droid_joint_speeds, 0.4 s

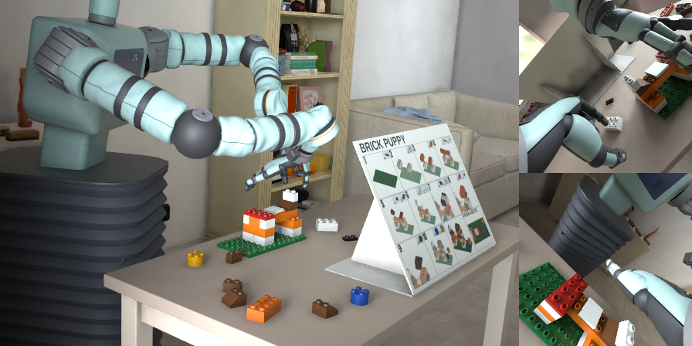R joints 70 27 -53 70 140 -120 -55, 472 -43 94, 1 1 -100, -85 53 0, 22, tips 51 84 64, 20 113 90, 3 125 90. L joints 88 59 -94 114 59 -52 80, 501 104 103, 0 0 -100, -86 52 0, 28, tips 13 -11 104, 12 -67 105, 5 -36 62. Torso joints 217. Base. Camera 658 -1454 467, -15 96 -22, 99 17 5

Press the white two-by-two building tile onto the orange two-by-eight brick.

[0.00, 0.00, 0.00, 0.00, 0.00, 0.00, 0.00, 1.00, -0.078, -0.099, -0.001, -0.010, -0.145, 0.023, 0.006, -0.182, -0.086, 0.00, 0.00, 0.00, 0.00, 0.00, 0.00, 0.00, 0.65, 0.000, 0.000, 0.000, 0.000, 0.000, 0.000, 0.000, 0.000, 0.000, 0.000, 0.000, 0.000, 0.000]
